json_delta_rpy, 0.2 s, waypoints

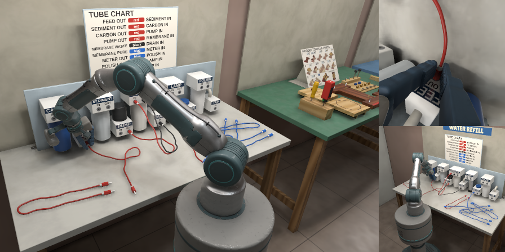R 567 411 48, 30 -24 -92, -21 93 -31, 12. Base. Camera -625 431 796, 80 -35 -49, -37 -93 6

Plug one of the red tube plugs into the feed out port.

{"arm": {"position": {"x": 3.0, "y": 0.1, "z": -0.1}, "rotation": {"roll": 0.3, "pitch": -0.8, "yaw": 0.5}, "grip": 0.24}, "base": {"forward": 0.2, "left": 0.1, "turn_left": 0.0}}
